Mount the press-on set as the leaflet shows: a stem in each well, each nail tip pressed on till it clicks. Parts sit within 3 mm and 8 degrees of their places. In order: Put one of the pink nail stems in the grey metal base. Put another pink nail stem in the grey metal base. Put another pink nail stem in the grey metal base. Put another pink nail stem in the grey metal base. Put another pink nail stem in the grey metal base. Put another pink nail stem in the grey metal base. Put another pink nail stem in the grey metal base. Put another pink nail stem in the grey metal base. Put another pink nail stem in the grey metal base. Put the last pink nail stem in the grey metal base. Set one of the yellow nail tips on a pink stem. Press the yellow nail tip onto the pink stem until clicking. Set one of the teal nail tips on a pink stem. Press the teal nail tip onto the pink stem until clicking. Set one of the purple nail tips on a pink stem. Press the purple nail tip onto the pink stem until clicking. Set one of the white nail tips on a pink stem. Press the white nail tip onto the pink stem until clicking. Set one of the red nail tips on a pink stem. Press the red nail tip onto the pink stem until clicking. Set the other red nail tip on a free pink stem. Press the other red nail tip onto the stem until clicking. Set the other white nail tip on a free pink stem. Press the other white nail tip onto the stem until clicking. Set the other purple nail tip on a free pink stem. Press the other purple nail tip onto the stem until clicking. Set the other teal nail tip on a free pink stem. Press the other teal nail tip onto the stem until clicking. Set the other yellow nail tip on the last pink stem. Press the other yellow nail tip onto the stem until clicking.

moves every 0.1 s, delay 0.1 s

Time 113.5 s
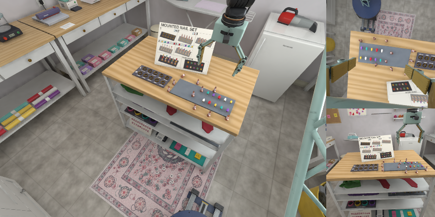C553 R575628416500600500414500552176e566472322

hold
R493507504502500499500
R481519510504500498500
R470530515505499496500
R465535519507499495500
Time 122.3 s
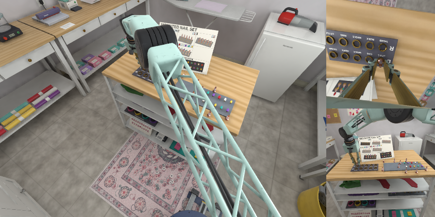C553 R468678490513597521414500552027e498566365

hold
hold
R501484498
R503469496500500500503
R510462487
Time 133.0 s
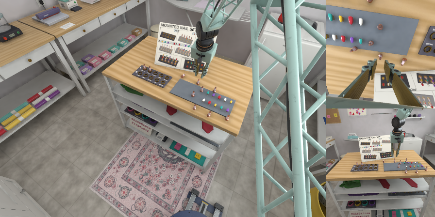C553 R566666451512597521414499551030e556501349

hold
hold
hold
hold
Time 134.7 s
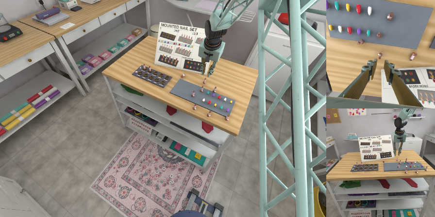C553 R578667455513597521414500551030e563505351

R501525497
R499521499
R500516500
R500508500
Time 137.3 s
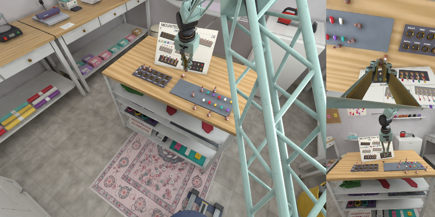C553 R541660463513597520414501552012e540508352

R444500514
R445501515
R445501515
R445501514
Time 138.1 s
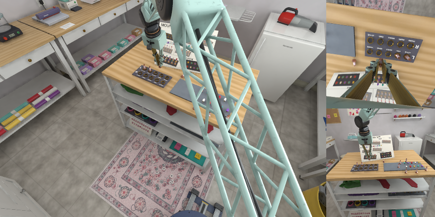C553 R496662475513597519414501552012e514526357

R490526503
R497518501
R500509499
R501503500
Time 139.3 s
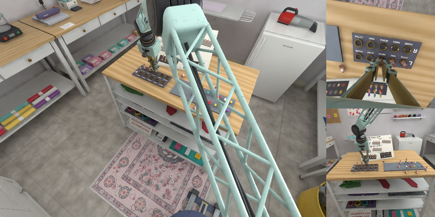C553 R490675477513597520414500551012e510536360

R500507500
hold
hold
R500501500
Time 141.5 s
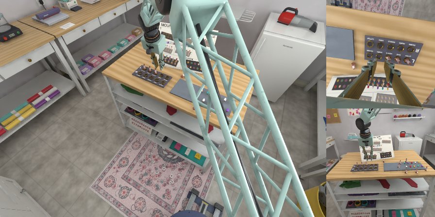C553 R499663468512597522414499551030e516518354

R541500463
R542499463
R542500464
R542501464
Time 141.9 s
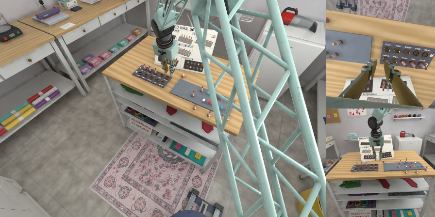C553 R518663451512597523414499551030e528501346

R542501464
R542500464
R542500464
R541500464
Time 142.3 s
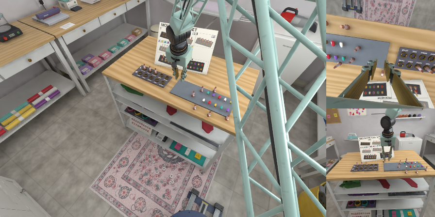C553 R533663438512597523414499551030e535493341

R539500466
R534502470
R527504476
R516509485
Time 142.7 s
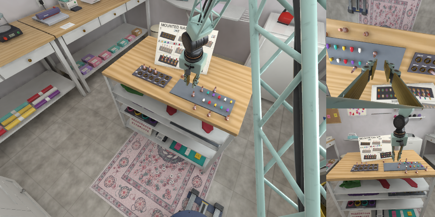C553 R549663424512597523414498551030e545486336

R507511494
R502508499
hold
hold
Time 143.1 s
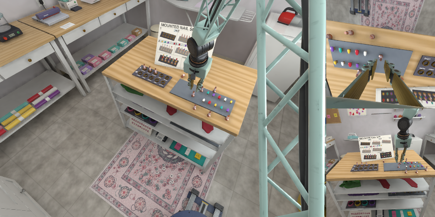C553 R554667420512597521414500551030e547486337

hold
hold
hold
R499510501
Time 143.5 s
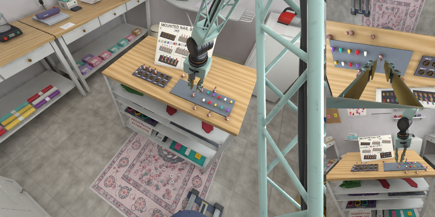C553 R554666420513597521414500551030e547486337

R499519501
R500525501
R500521500
R500516500
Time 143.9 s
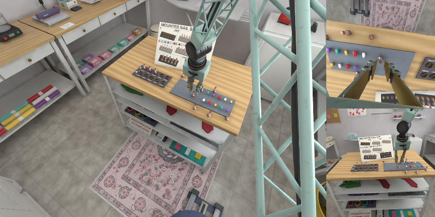C553 R553674420513597520414500552030e547492342

R500511500
R500506500
R500502500
hold
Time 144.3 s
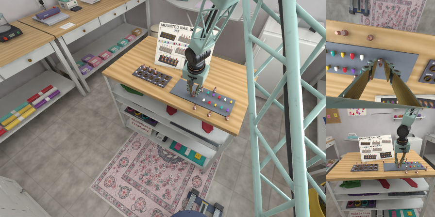C553 R553678421513597521414500551030e547494343

R500499499500500500470
R500500500
hold
hold
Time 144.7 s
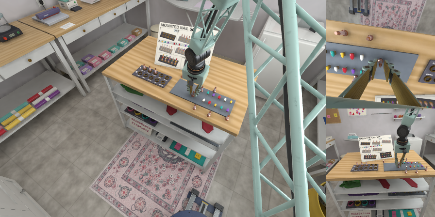C553 R553678421513597521414500551014e547494343

hold
hold
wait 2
R500482500
R497465503
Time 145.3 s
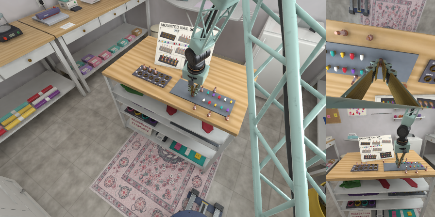C553 R553678421513597521414500551012e547494343

R487456511
R476463523
R466478532
R459490537
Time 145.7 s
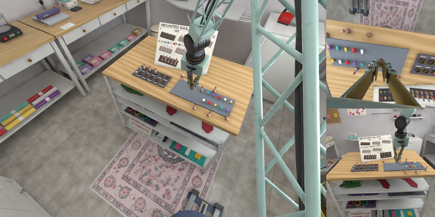C553 R549663425512597521414500551012e545487337

R457500541
R457501541
R457500541
R457501541
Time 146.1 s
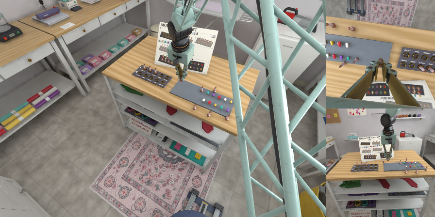C553 R532660441513597519415502552012e534495342

R456501541
R457501541
R457504540
R460508538
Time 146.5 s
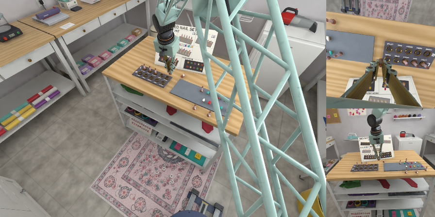C553 R514660457513597518415502552012e524507349

R470518529
R481527519
R491528509
R497520503
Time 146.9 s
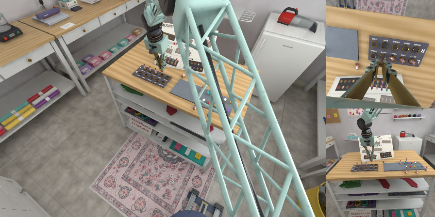C553 R501668470514597519415502552012e516525357

R500509500
hold
R500500500
hold
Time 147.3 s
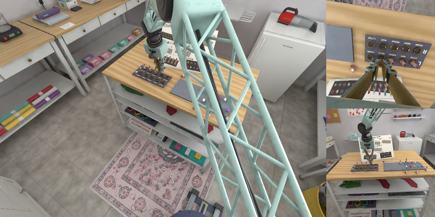C553 R500672470513597521414500551012e516525357

R500501500
hold
hold
R500505500
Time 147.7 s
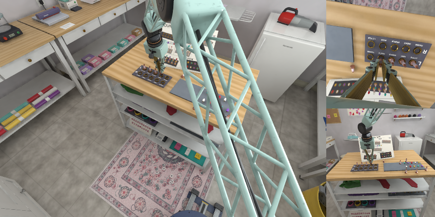C553 R500672470513597521414500551012e516525357

R500510500
R501512501
R500510500
R500508500
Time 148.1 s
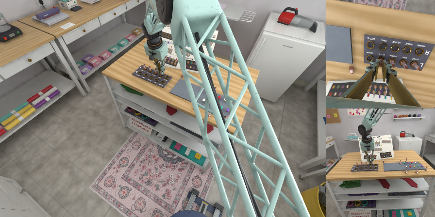C553 R500675471513597520414500552012e516528358

R500507500
R500504500
hold
hold
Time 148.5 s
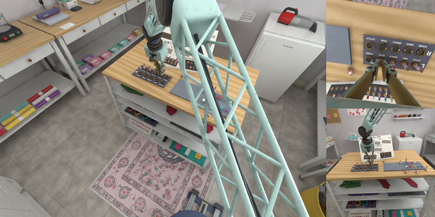C553 R500677471513597521414500552012e516529359

R500501500500500500515
hold
hold
hold
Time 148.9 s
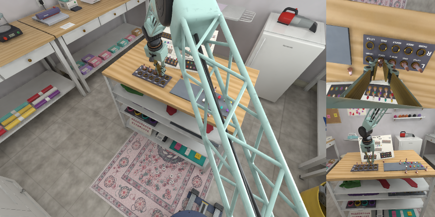C553 R500678470513597521414500552027e516529359

R500500500
hold
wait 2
R502483499
R507466496500500500503
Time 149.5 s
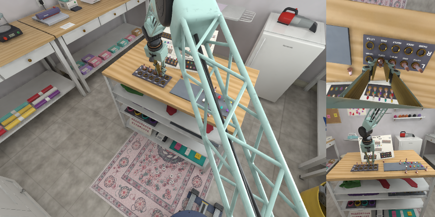C553 R500678470513597521414500551027e516529359

R520459488
R533469481
R545485476
R550493473
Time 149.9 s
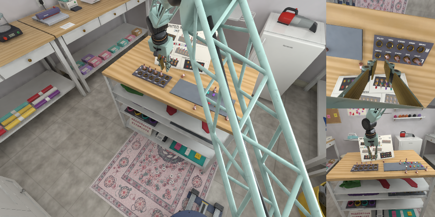C553 R510664465513597522414499551030e521516353

R551499471
R551500471
R551499471
R551500472
